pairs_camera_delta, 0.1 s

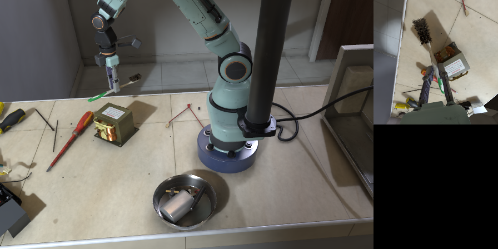R -214 -116 986, 1 77 64, 66 48 -58, 12. Camera 676, -1 -77 -64

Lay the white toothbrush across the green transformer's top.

position x=-2 y=+36 z=-30 rotation rx=-0.4 ry=-8.4 rz=-7.1 grip=-12
